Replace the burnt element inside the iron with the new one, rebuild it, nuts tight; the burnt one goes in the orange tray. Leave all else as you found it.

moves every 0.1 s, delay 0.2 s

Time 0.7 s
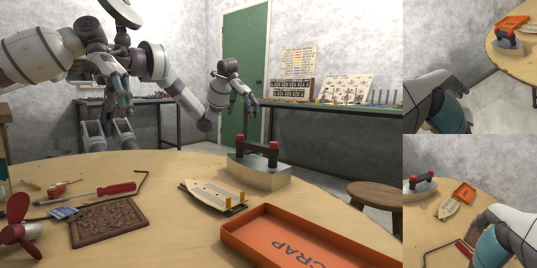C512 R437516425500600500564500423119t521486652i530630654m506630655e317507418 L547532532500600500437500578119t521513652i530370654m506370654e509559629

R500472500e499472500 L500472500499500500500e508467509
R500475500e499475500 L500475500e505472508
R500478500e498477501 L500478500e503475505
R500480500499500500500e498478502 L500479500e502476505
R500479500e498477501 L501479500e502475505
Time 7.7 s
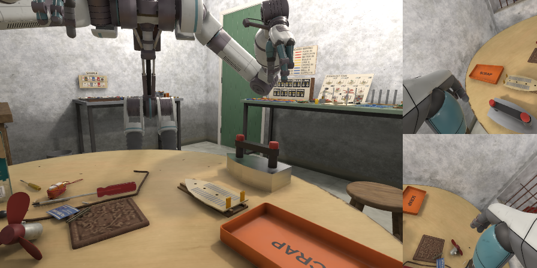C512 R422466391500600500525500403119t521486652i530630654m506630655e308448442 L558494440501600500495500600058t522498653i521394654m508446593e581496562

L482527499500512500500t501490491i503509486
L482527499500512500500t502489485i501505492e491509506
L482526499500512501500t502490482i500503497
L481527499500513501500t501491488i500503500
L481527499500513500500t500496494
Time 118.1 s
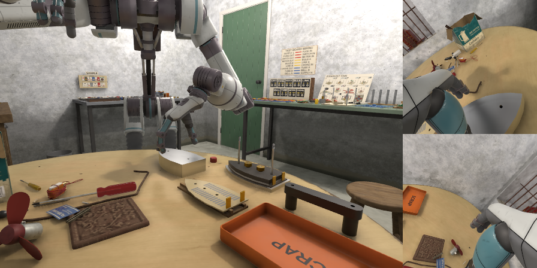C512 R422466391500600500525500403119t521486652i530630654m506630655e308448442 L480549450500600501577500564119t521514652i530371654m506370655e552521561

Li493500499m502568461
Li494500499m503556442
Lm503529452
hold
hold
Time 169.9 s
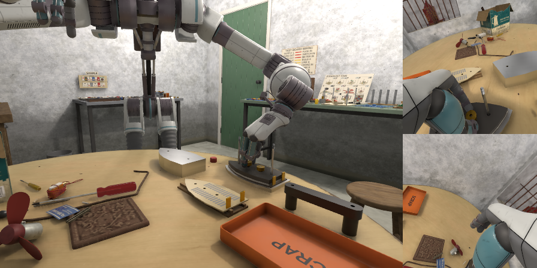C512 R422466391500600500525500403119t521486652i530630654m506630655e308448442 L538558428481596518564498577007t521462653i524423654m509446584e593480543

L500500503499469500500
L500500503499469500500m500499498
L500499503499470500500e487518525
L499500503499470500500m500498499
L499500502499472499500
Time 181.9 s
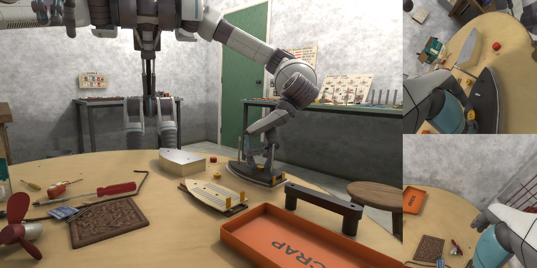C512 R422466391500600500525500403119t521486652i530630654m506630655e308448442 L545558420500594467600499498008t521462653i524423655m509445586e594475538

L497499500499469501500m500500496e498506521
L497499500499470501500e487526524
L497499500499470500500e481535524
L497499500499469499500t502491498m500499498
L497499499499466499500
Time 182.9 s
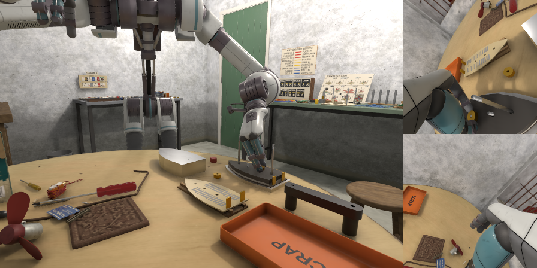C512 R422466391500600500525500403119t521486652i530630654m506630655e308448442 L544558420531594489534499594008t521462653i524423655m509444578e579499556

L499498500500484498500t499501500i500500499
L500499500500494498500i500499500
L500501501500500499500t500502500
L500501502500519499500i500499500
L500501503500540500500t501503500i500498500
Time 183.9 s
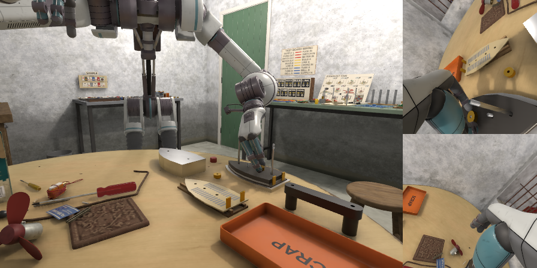C512 R422466391500600500525500403119t521486652i530630654m506630655e308448442 L544558420533593485545498589014t520466653i523418655m509444579e582496556

L503500501500530502500m500502505
L504500500500530502500m500501504
L503500500501530502500m500500503
L503499500501531501500
L502499500501532501500m500499502
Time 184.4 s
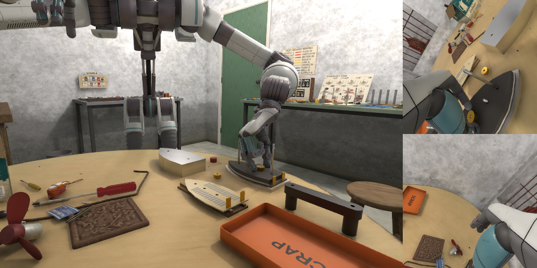C512 R422466391500600500525500403119t521486652i530630654m506630655e308448442 L544558420518593469588499547015t521467653i523416655m509448589e595476549

L502499499501534501500t500497500i500501500m500498502
L502500498501541501500t500494500i500505500e491508463
L502500498501548500500i501508500
L501499498501535500500t500495500i500505500
L500499498501514500500t500499500i501505500
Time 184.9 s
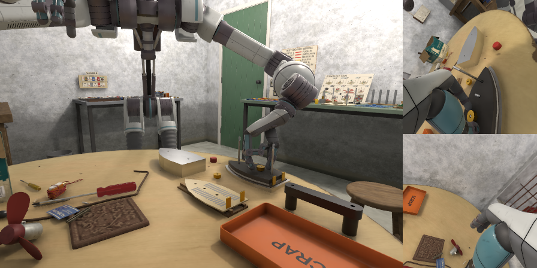C512 R422466391500600500525500403119t521486652i530630654m506630655e308448442 L545558421495594465599499484013t521465654i523417655m509446593e593478537

L500499500501503500500t500495498i500503499m500500499
Lt501491498i501507498m500500496
L499500500501498500500t501493498i501505498
L498500500501481500500t501494499i501504499m500500496
L497500501500460499500t501493498i501504499m500500496
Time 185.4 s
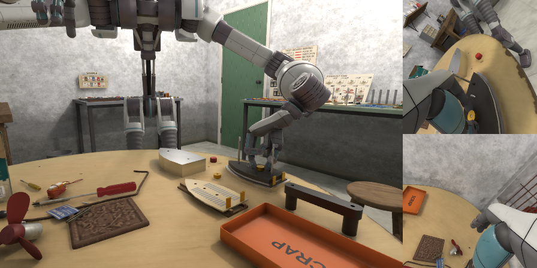C512 R422466391500600500525500403119t521486652i530630654m506630655e308448442 L545558420484594469589500454009t521463653i523422655m509445592e590480527

L497499502500455500500t501492498i501506499m500500496e514488542
L498499502499461501500t502491498m500500496
L498500501498466500500t503490498i501507498m500500496
L497500500499468500500t503490497i501509497m500500496
L497499500499469501500m500500496e496509523
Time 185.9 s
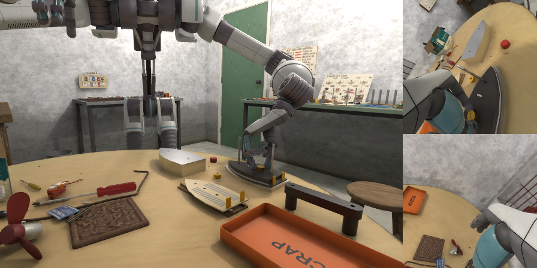C512 R422466391500600500525500403119t521486652i530630654m506630655e308448442 L545558420504594467599499512007t520461653i524422655m509445585e594476542

L497499500498469501500m500500496e484529526
L497499500498468500500m500499497e477538525
L497499499499467499500
L497499498499464499500
L497498498499462499500e459550511
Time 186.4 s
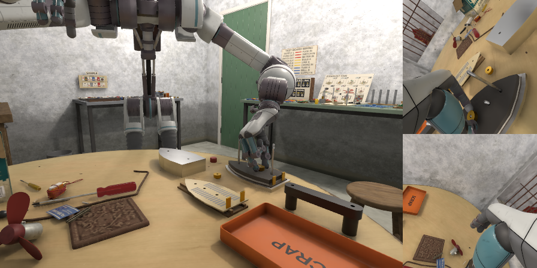C512 R422466391500600500525500403119t521486652i530630654m506630655e308448442 L544558420522594475576500565007t520461653i524423654m509445579e590484553

L498498498499459499500
L498498498499454499500
L498498498499454498500t503493499i501506499
L499498499500470498500t501498500i500502500
L499498499500488498500t500501500i500501500
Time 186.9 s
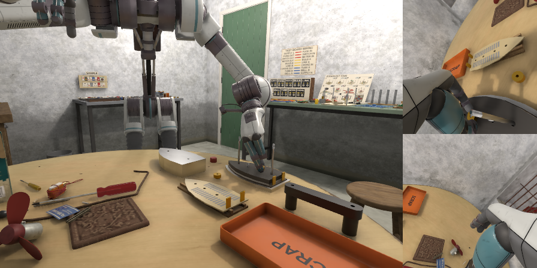C512 R422466391500600500525500403119t521486652i530630654m506630655e308448442 L544558420532595496513500599008t520461653i524423654m509444579e567510556

L500499500500496498500t500502500i500500499
L500500501500502499500
L500500502500522500500t500501500i500499500
L500501503500542500500t500503500i500497500
L502500503500546500500t500503500
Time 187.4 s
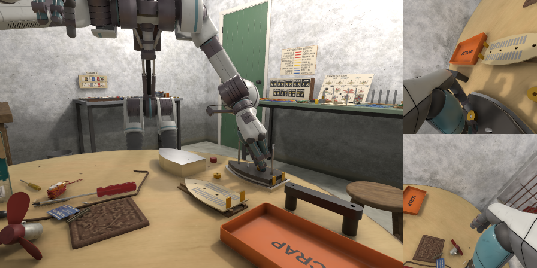C512 R422466391500600500525500403119t521486652i530630654m506630655e308448442 L544557420534594505487500599010t520463653i524421654m509444579e556519553

L503500503500543501500
L503500502500540502500t500502500m500501506
L503499501500537502500i499499500m500502509
L503500501500533502500t501502500m500501510
L503500501501531502500m499500507
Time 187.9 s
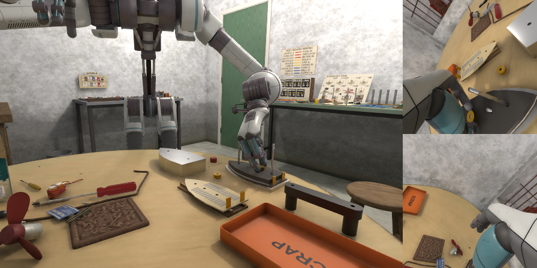C512 R422466391500600500525500403119t521486652i530630654m506630655e308448442 L544558420529593480560499580014t520466653i524418654m509445580e584493556

L504500501501531502500i500499500m499500505
L504499500501532502500
L503499500501533502500m500500502
L501499499500534501500
L502500499500539501500t500497500i500502500
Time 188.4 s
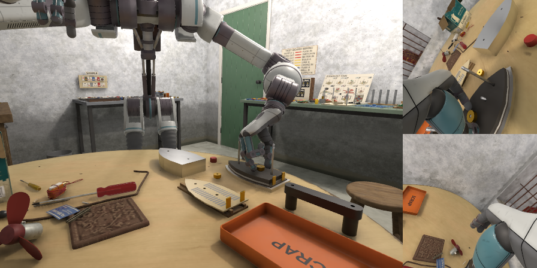C512 R422466391500600500525500403119t521486652i530630654m506630655e308448442 L545558421512594468595499533016t521468653i523416654m508446591e593479548

L502500499501547500500t500494500i500506500m500500501e490506454
L502499498501544500500t500491500i501509500
L501499498502526500500t501500500i499500500
L499500499502510500500t500498499i500501499m500500498
L500499500501503500500t501494498i501504498m500501496
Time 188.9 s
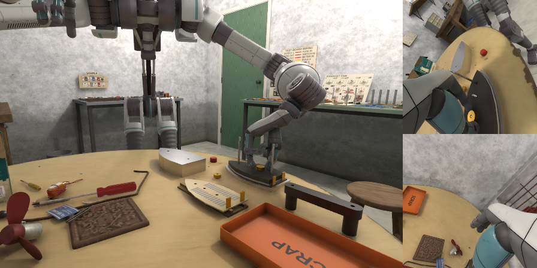C512 R422466391499600500525500403119t521486652i530630654m506630655e308448442 L545558420486593467591499459010t521464653i523421655m508446593e589482530

L500499501500493500500t501492498i501507498
L498500501500471499500t501491498i501507499m500500496
L497500501500454499500m500500496e513492545
L497499501499455500500t501491498m500500496
L498499501499462501500i501507498m500500496
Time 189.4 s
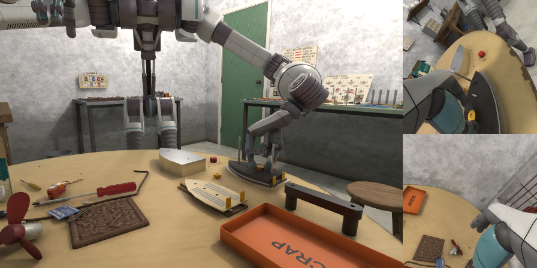C512 R422466391500600500525500403119t521486652i530630654m506630655e308448442 L544558420490594468595499468008t521463653i524423654m509447589e589482532

L498500500499464501500t501490498i501508498m500500496
L497500500499465501500t502490498m500500496e499504526
L496499500498467500500e487524528
L496500499498467500500m500499497e473543528
L497500499499465500500e465549525
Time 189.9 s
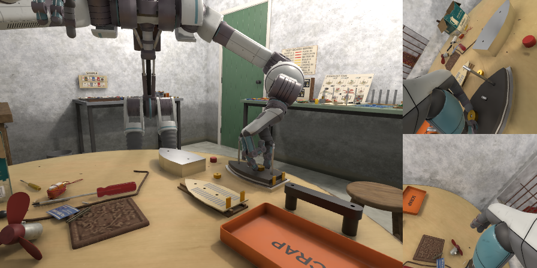C512 R422466391500600500525500403119t521486652i530630654m506630655e308448442 L544558420514594470591499541007t520462653i524423654m509446582e593479549

L498499499499462499500
L498500498499460499500t504490498m500498499
L498499498499458499500
L499499498499455498500
L499499497500454498500
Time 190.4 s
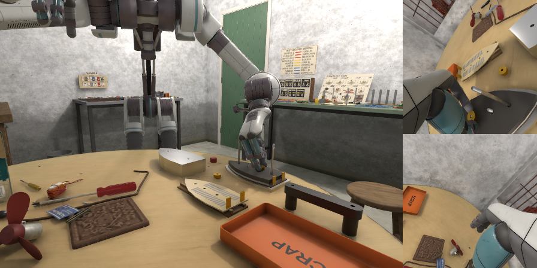C512 R422466391500600500525500403119t521486652i530630654m506630655e308448442 L544558420529594485547500588008t520462653i524423654m509445579e575503559

L499499498500468498500
hold
Lt502490498i501510498
hold
Lt501492498i501508498
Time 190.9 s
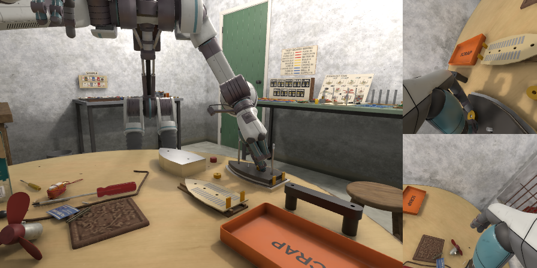C512 R421466391500600500525500403119t521486652i530630654m506630655e308448442 L544557420533594505488500599008t521461653i523422654m509444579e550523554

L499500500500499500500t500497499i500503499
L500500500500498500500t500501500i500500499
L500500500500497500500i500499500
L500500500500500500500t500501500
L500500501500516500500t500501500i500499500
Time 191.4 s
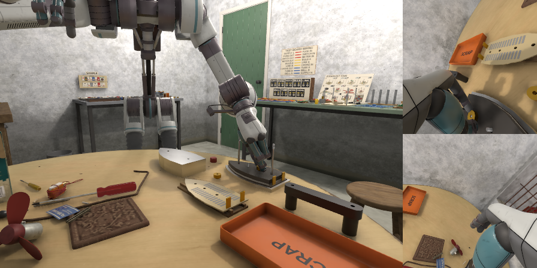C512 R422466391500600500525500403119t521486652i530630654m506630655e308448442 L544557420534594505487500599009t521462653i523422655m509444579e549523554

L500501503500535500500t501503500i500498500
L502500504499544500500t501504500i500497500
L503500503499543501500
L502500502500541502500t500502500m500501505
L502500501501539502500i499499500m500500507
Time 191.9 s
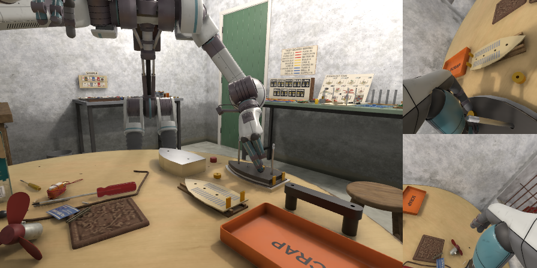C512 R422466391500600500525500403119t521486652i530630654m506630655e308448442 L544557420535593491527499596013t522465653i523419655m509444579e566512559

L503500501500536502500t499501500m500500507e537455487
L504500501500534502500i499499500m500499505
L504500501501534502500i500499500m500502506
L504499500501535502500m500502505
L503500500501535502500m500501505
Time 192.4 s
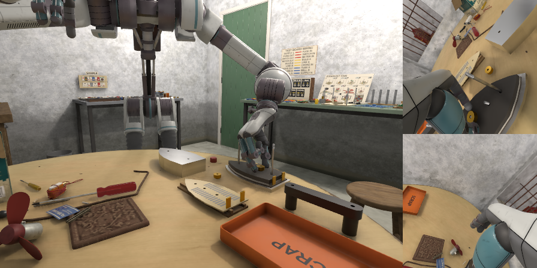C512 R422466391500600500525500403119t521486652i530630654m506630655e308448442 L544558420521594471583499556016t521467653i523417655m509444586e588487554

L502499500501536501500t500499500i500501500
L502500499501542501500t500496500i500504500
L502500498501550501500t500495500i501508500
L502499498501543501500t500495500i501506500
L500499498501523500500t500499500i501506500
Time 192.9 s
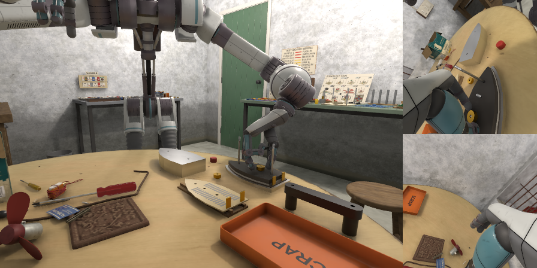C512 R422466391500600500525500403119t521486652i530630654m506630655e308448442 L545558421497594465599500490015t521466653i523417655m509446593e589485540

L500500500501508499500t500498499i500503499
Lt501494498i501507498m500500498
L500499500501489500500t501490497i501510497m500501496e504496510
L498500500501466500500t501489497
L498499501500453499500i501510497m500500496
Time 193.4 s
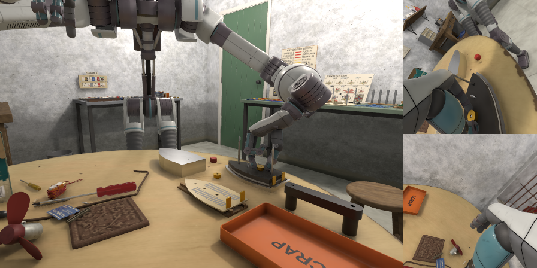C512 R421466391500600500525500403119t521486652i530630654m506630655e308448442 L545558420483594470587500451009t521464653i523423655m509445592e586486528

L498499502499455500500m500500496
L498499501498459500500t502491498m500500496
L498499500498461500500m500500496e499505533
L497499500498463501500e484525533
L497499500498463501500m500500496e468544531
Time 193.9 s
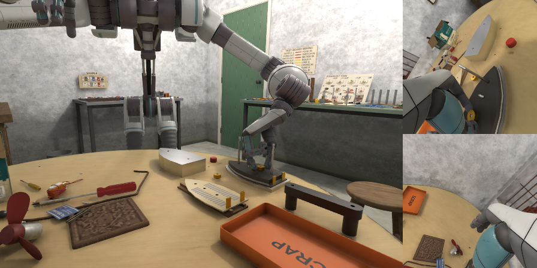C512 R422466391500600500525500403119t521486652i530630654m506630655e308448442 L544558420508594468598499521008t520462653i523423655m509446586e590484546

L497499500499462500500e461547525
L497499499499461499500t503490498m500500496
L498499498499460499500e449549510
L498499499499458499500m500499498
L498499499500455498500
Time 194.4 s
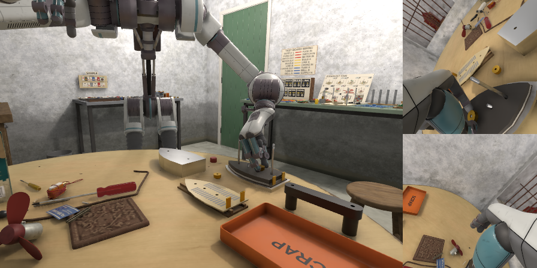C512 R422466391500600500525500403119t521486652i530630654m506630655e308448442 L544558420526594479561500579008t520463653i524423655m509446581e575503559

L498499498500453498500t503491498i501509498m500499499
L498498498500465498500t501497499i501504499m500500501
L498498500500483498500t500501500i500501500m500501501
L500499500500494498500i500500499
L500500501500498499500t500501500i500499500
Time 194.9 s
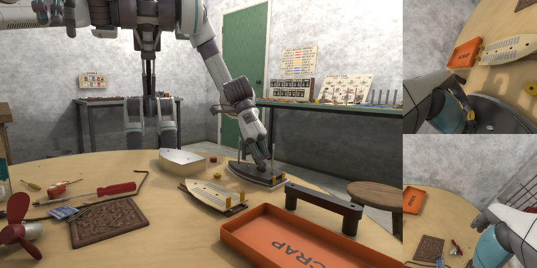C512 R421466391500600500525500403119t521486652i530630654m506630655e308448442 L544557420533594503490500600008t521462653i523422655m509445579e542527555

L500500501500512500500t500501500
L500501502500532500500t500502500i500498500
L501500503500544500500t500504500i499497500
L502500503500544501500
L502500502500542502500i499497500m500500506
